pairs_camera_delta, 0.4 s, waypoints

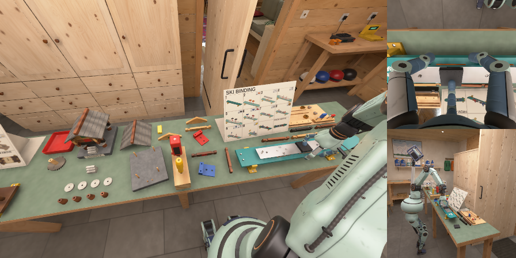R 578 112 660, 1 61 79, -93 -28 22, 74, tips 0 -45 147, 39 23 147, -39 23 145. Base. Head -9 52. Camera 678, 0 -62 -78

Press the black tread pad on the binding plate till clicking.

position x=+0 y=+12 z=+14 rotation rx=-1.4 ry=-0.1 rz=+0.1 grip=-1 thumb thumb_x=+0 thumb_y=+0 thumb_z=+0 index index_x=+0 index_y=+0 index_z=+0 middle middle_x=+0 middle_y=-2 middle_z=+3 | base forward=+0 left=+0 turn_left=+0.0
